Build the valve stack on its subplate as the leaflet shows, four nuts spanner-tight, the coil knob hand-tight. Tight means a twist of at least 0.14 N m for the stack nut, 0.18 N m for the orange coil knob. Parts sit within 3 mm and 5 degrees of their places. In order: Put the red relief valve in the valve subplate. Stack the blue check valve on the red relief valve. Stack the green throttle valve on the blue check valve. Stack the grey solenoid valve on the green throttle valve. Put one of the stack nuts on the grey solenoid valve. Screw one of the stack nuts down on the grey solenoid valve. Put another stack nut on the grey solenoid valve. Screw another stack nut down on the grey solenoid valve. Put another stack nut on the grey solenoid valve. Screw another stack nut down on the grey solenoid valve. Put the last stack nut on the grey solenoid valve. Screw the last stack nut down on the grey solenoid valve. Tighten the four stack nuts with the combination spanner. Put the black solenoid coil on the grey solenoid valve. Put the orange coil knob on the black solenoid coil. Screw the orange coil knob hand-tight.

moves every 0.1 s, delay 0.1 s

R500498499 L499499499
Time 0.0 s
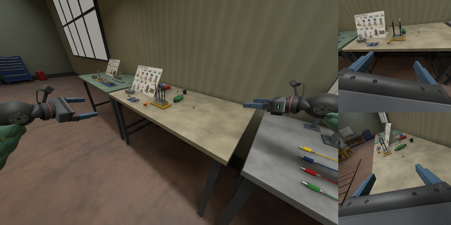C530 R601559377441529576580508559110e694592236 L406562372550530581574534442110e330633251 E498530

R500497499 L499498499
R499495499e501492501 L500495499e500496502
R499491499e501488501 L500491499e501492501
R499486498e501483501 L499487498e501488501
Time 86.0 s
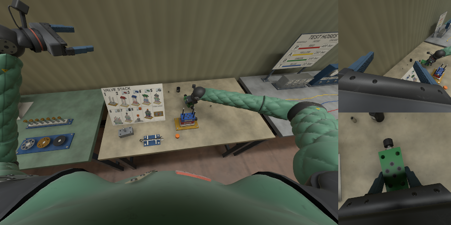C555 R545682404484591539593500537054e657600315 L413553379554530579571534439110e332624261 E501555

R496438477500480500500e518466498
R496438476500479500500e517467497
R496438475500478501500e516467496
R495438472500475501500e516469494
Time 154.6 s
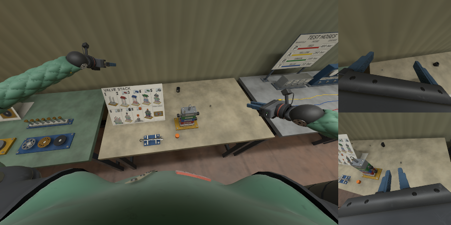C555 R615624349462557572588500547020e695549206 L395613432520557580597500475110e317579281 E501555

Le499485506
Le500486507
Le500488506
Le501487508
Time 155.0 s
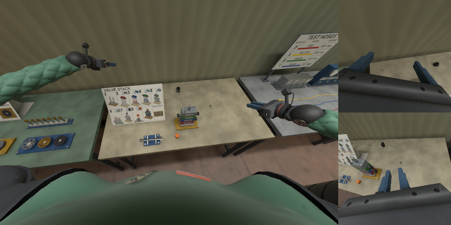C555 R615624349462557572588500547020e695549206 L395613432520557580597500475110e316572282 E501555

Le501486508
Le501487507
Le501486507
Le501487507
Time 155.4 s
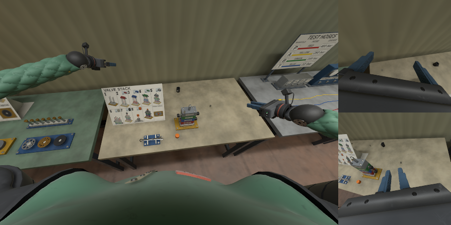C555 R615624349462557572588500547020e695549206 L395613432520557580597500475110e315564284 E501555

Le502488508
Le502487508
Le502486508
Le503488509
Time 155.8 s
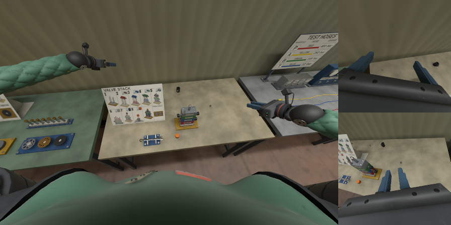C555 R615624349462557572588500547020e695549206 L395613432520557580597500475110e315559284 E501555

Le502488507
Le503486509
Le503486509
Le503487509
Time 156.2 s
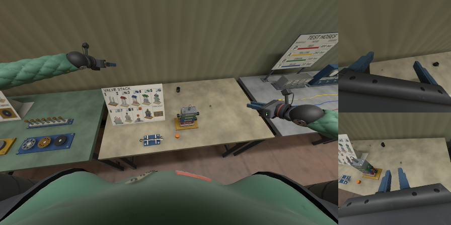C555 R615624349462557572588500547020e695549206 L395613432521557580597500475110e315552286 E501555

Le502488508
Re502500506 Le504486509
Le505484510
Le505485510
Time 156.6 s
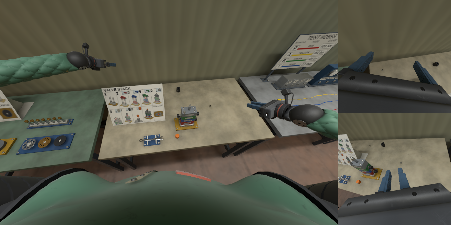C555 R615624349462557572588500547020e695550206 L395614432521557580597500475110e316548287 E501555

hold
hold
hold
hold
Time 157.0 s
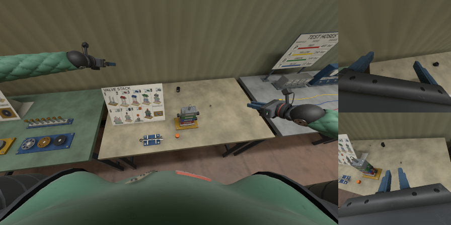C555 R615623349462557572588500547020e695549206 L395613432520557580597500475110e316544288 E501555

L499506499493501502460
L498514500485502504460
L498519502479503506460e517480533
L498523501475504508460e519484536
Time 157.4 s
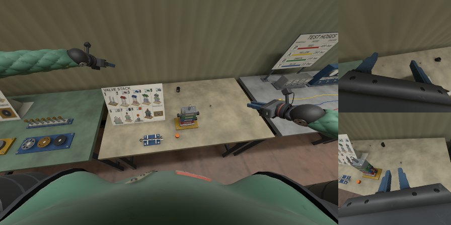C555 R615623349462557572588500547020e695549206 L395617433520568570596500473078e318540292 E501555

L498524500473505508460e523487541
L497524498473505509500e526488543
L497526499474508510500e530492546
L496529500476513510500e532500547
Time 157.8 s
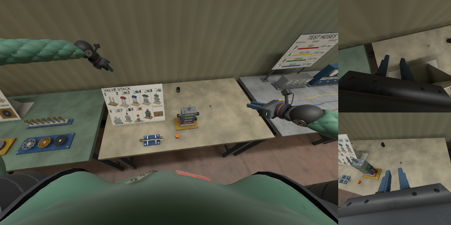C555 R615624349462557572588500547020e695549206 L393629433513591538594501466030e326535306 E501555

R500498498 L496534504480522510500e533508546
L495539507485531509500e533516544
L494545509490540508500e531523539
L493547510495545506500
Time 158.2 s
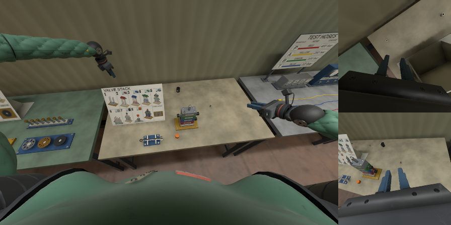C555 R615624349462557572589500547020e695549205 L392644435508599509575500434030e338537323 E501555

L494547512498548505500
L493548512499551505500
L494545512500552505500e528531526
L494541512501553504500
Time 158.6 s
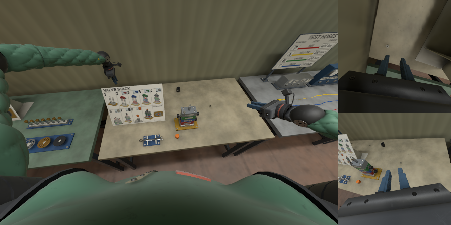C555 R615624349462557572588500547020e695549204 L389665440503600500513500401030e347549333 E501555

L496535511501552503500
L496531509501552501500
L496529508501552500500
L495526507501549500500e519526512
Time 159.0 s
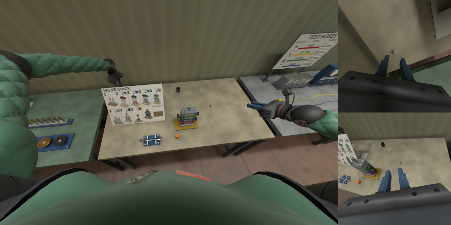C555 R615624348462557572588500547020e694549204 L388681445500600500439500420030e355561339 E501555

L497520505500539500500
L498513504501527500500
L499507501501514500500
hold
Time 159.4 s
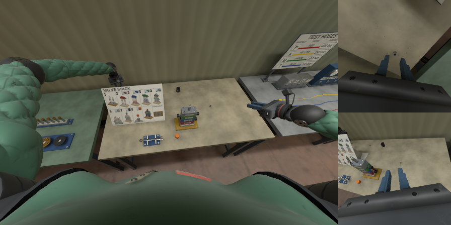C555 R615624348462557572588500547020e694549204 L387689448500600500409500460030e359568341 E501555

hold
L499498499500500500500
L499499499
L499499499
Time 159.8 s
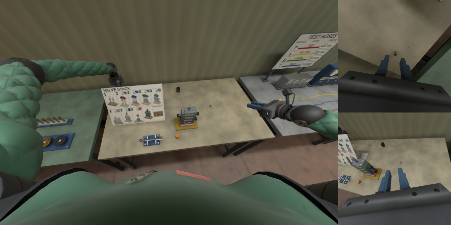C555 R615624348462557572588500547020e694549204 L387689448500600500408500461030e359569342 E501555

hold
hold
L498509498
L497520498
L497523498
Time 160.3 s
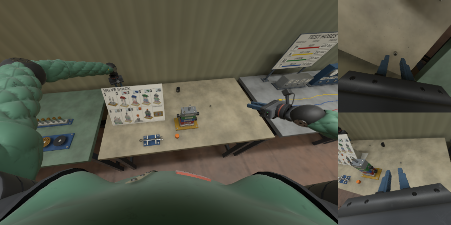C555 R615624349462557572588500547020e694549204 L387692448500600500408500461030e361572342 E501555

L498517499
L498513498
L499510498
L499504499
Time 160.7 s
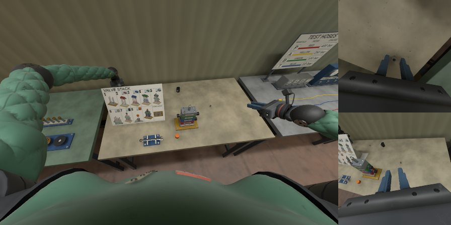C555 R615624348462557572588500547020e694549204 L386700447500600500408500461030e363576342 E501555

L500501499
hold
hold
hold
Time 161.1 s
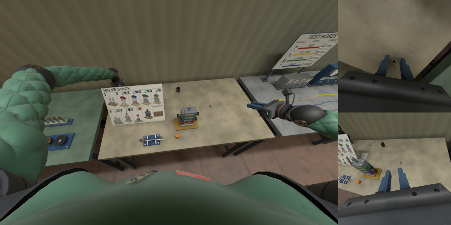C555 R615624348462557572588500547020e694549204 L386701448500600500408500461030e363576343 E501555

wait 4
L500498499500500500470
hold
hold
L499499499
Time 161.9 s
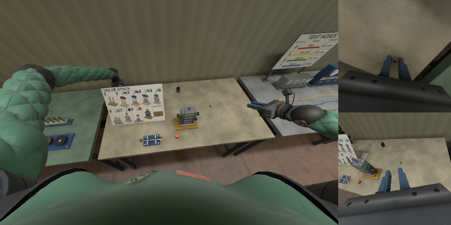C555 R615624348462557572588500547020e694549204 L386700448500600500408500461012e363576343 E501555

hold
L499499499
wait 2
L499486499
L499471499
L499457499
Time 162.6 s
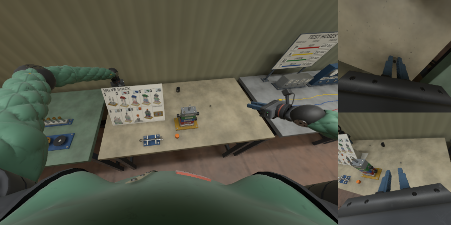C555 R615624348462557572588500547020e694549204 L386699447500600500408500461012e363575342 E501555

L499449498500500500500e491472498
L499440499e491467498
L499436499
L499434499
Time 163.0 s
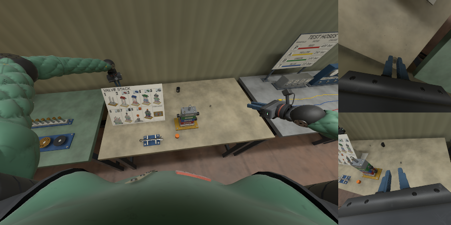C555 R615624348462557572588500547020e695549204 L386678448500600501408500461012e356562340 E501555

L499432499
L499434499e495470495
L498433499
L499434499
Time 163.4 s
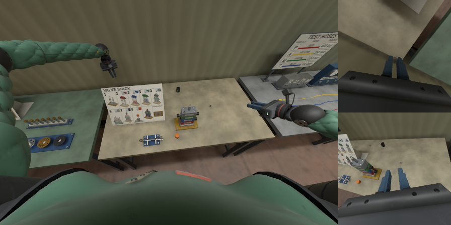C555 R615624349462557572588500547020e695549204 L386647448500600501408500461012e348544334 E501555

L500435498
L504433496500496500500e499474496
L511435493500492500500e502471498
L522444487499483500500
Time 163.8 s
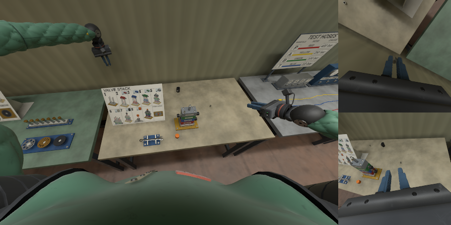C555 R615624349462557572588500547020e695549204 L388620447500600501409500458012e345532330 E501555

L535454480499474500500
L547473474500466500500
L554489471500461499500e509487506
L557499470500459499500e512489509
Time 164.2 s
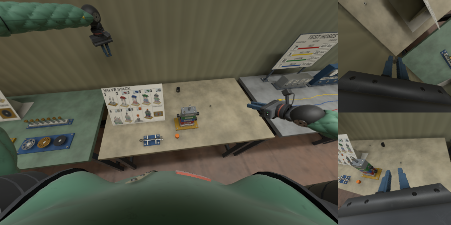C555 R615624349462557572588500547020e695549205 L401604440499600501428500430012e345525328 E501555

L558499469500458499500e514489511
L558500468500457499500e516490513
L557499469500457499500e519489515
L557500469499458499500e522489517
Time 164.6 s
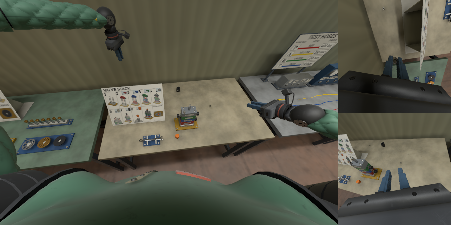C555 R615624349462557572588500547020e695549205 L426604427500600501481501402012e349519330 E501555

L558499468499458499500e525488518
L557498469500458500500e528487519
L556499469500458500500e530487520
L558499469500457499500e534485521
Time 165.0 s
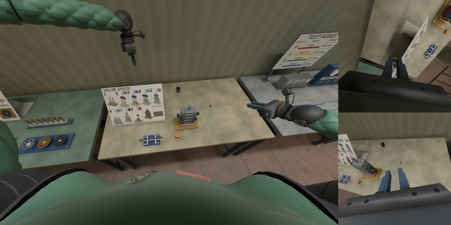C555 R615624349462557572588500547020e694549205 L453604413499600500548501412012e360511338 E501555

L558499468500457499500e537484521
L557499469500457499500e540485521
L557498468500457500500e544484522
L557498469500457500500e547484521
